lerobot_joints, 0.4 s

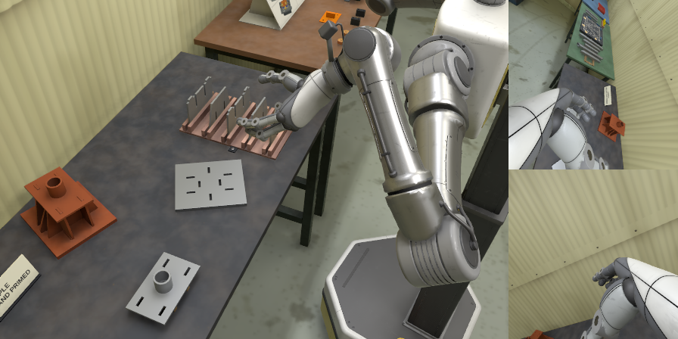R joints 55 30 -3 104 -124 76 -111, 656 -32 502, 13 88 -46, 99 -10 10, 104, tips 9 -10 133, 25 112 135, 7 113 135, -11 113 131. L joints -44 69 93 141 -101 99 -25, 310 510 473, 94 -4 -34, 16 -82 55, 75, tips 11 -6 134, 26 -100 136, 6 -96 135, -11 -43 72. Torso joints 811. Camera -120 1122 1037, 41 -58 -71, -82 -58 0
{"right_j1.pos": 55.0, "right_j2.pos": 29.9, "right_j3.pos": -3.1, "right_j4.pos": 104.1, "right_j5.pos": -123.7, "right_j6.pos": 76.3, "right_j7.pos": -110.8, "right_grip.pos": 100, "right_thumb_x.pos": 8.8, "right_thumb_y.pos": -9.9, "right_thumb_z.pos": 133.1, "right_index_x.pos": 24.9, "right_index_y.pos": 112.2, "right_index_z.pos": 134.9, "right_middle_x.pos": 6.5, "right_middle_y.pos": 112.7, "right_middle_z.pos": 135.4, "right_ring_x.pos": -11.4, "right_ring_y.pos": 113.1, "right_ring_z.pos": 131.4, "left_j1.pos": -43.9, "left_j2.pos": 69.2, "left_j3.pos": 93.5, "left_j4.pos": 141.4, "left_j5.pos": -101.5, "left_j6.pos": 98.6, "left_j7.pos": -25.3, "left_grip.pos": 73, "left_thumb_x.pos": 11.3, "left_thumb_y.pos": -6.3, "left_thumb_z.pos": 133.9, "left_index_x.pos": 25.6, "left_index_y.pos": -99.7, "left_index_z.pos": 136.0, "left_middle_x.pos": 6.4, "left_middle_y.pos": -96.1, "left_middle_z.pos": 135.3, "left_ring_x.pos": -11.2, "left_ring_y.pos": -43.5, "left_ring_z.pos": 71.7, "t1.pos": 811.4}

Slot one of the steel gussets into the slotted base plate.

{"right_j1.pos": 55.0, "right_j2.pos": 29.9, "right_j3.pos": -3.1, "right_j4.pos": 104.1, "right_j5.pos": -123.7, "right_j6.pos": 76.3, "right_j7.pos": -110.8, "right_grip.pos": 100, "right_thumb_x.pos": 8.8, "right_thumb_y.pos": -9.9, "right_thumb_z.pos": 133.1, "right_index_x.pos": 24.9, "right_index_y.pos": 112.2, "right_index_z.pos": 134.9, "right_middle_x.pos": 6.5, "right_middle_y.pos": 112.7, "right_middle_z.pos": 135.4, "right_ring_x.pos": -11.4, "right_ring_y.pos": 113.1, "right_ring_z.pos": 131.4, "left_j1.pos": -40.1, "left_j2.pos": 67.8, "left_j3.pos": 79.1, "left_j4.pos": 138.3, "left_j5.pos": -94.8, "left_j6.pos": 90.8, "left_j7.pos": -11.8, "left_grip.pos": 44, "left_thumb_x.pos": 14.3, "left_thumb_y.pos": -22.0, "left_thumb_z.pos": 133.9, "left_index_x.pos": 25.5, "left_index_y.pos": -84.8, "left_index_z.pos": 135.3, "left_middle_x.pos": 6.3, "left_middle_y.pos": -78.1, "left_middle_z.pos": 135.3, "left_ring_x.pos": -11.5, "left_ring_y.pos": -43.4, "left_ring_z.pos": 72.3, "t1.pos": 811.4}
